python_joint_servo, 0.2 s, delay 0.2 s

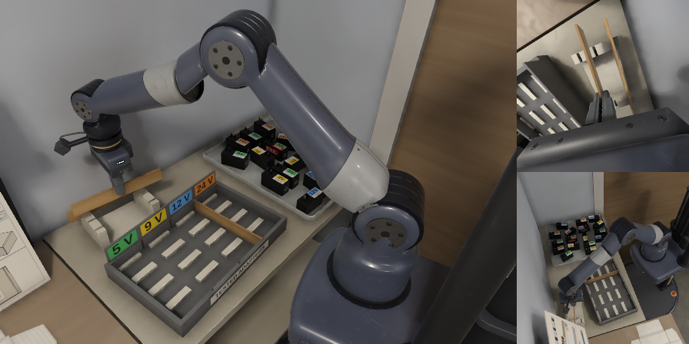R joints -7 54 57 0 69 -60, 634 73 118, -1 -1 -100, 93 -38 0, 3. Torso joints 499. Base. Camera 52 535 705, 35 -71 -62, -89 -46 3
arm.servo_j([-0.128, 0.942, 1.001, -0.005, 1.206, -1.053])
arm.gripper.move(0.003)
torso.move(0.499)
base.move(0.000, 0.000, 0.000)

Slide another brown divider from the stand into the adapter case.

arm.servo_j([-0.137, 0.742, 1.303, -0.004, 1.104, -0.625])
arm.gripper.move(0.000)
